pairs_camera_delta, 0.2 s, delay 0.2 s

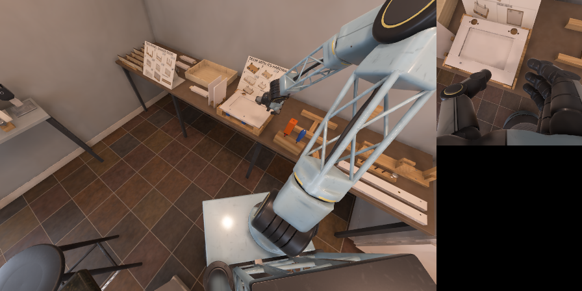R 309 -250 971, 12 -1 99, 92 37 -11, 71, tips 0 -50 176, 30 44 178, 0 44 179, -30 44 178. Base. Head -8 56. Camera 923, 0 -56 -83

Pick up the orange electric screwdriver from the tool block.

position x=+41 y=+14 z=-33 rotation rx=-2.5 ry=+0.1 rz=-17.0 grip=-2 thumb thumb_x=+0 thumb_y=+3 thumb_z=+0 index index_x=+0 index_y=+1 index_z=+0 middle middle_x=+0 middle_y=+1 middle_z=+0 ring ring_x=+0 ring_y=+1 ring_z=+0 | base forward=+0 left=+0 turn_left=+0.0
